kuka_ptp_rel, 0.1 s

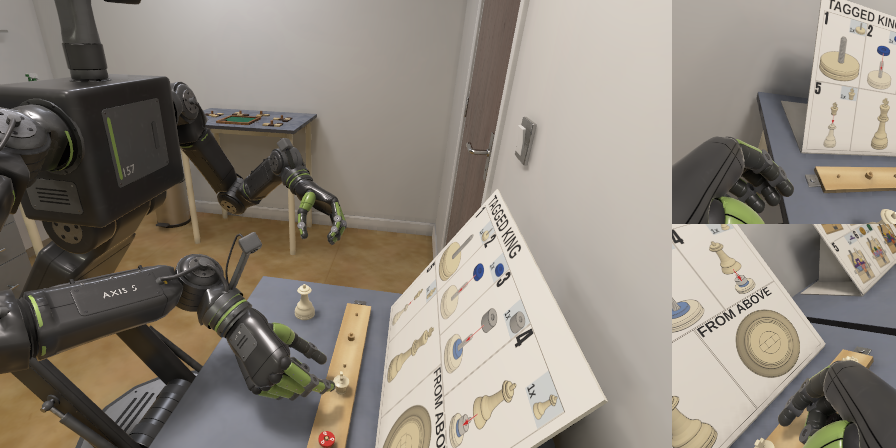R joints 52 61 -78 119 -1 -74 159, 536 -276 53, 73 34 -59, 42 -91 0, 21, tips 15 21 124, 15 72 125, 6 43 74, -10 40 66, -21 39 59. L joints 13 25 -18 126 40 -66 60, 448 58 96, 7 -78 -62, -100 -9 0, 42, tips 15 -19 124, 21 -75 125, 4 -75 125, -12 -76 122, -28 -78 109. Torso joints 415. Base. Camera 627 -681 481, -17 89 -43, 98 20 2

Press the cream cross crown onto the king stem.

R: GRIP(21.5)
L: GRIP(41.8)
